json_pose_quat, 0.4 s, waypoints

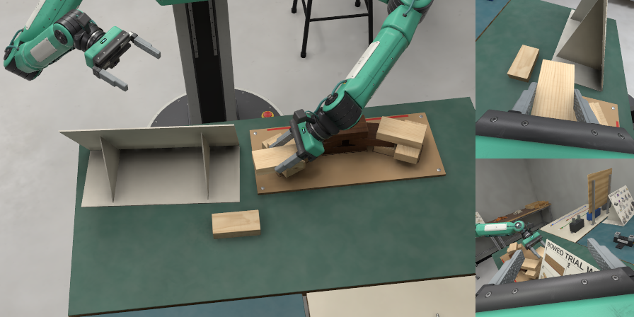R 506 -163 370, 66 74 -14, 74 -67 -4, 110. L 633 141 132, 5 -76 -65, -100 -5 -1, 59. Base. Camera 1701 -15 1516, -62 3 -79, 12 99 -5
{"right": {"position": [0.506, -0.163, 0.370], "rotation": [0.277, -0.697, -0.295, -0.592], "gripper": 0.110}, "left": {"position": [0.633, 0.141, 0.132], "rotation": [0.284, 0.659, -0.627, 0.305], "gripper": 0.059}, "base": [0.000, 0.000, 0.000]}

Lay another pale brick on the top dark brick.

{"right": {"rotation": [0.276, -0.697, -0.295, -0.593]}, "left": {"position": [0.538, 0.255, 0.164], "rotation": [0.269, 0.691, -0.591, 0.319], "gripper": 0.048}}
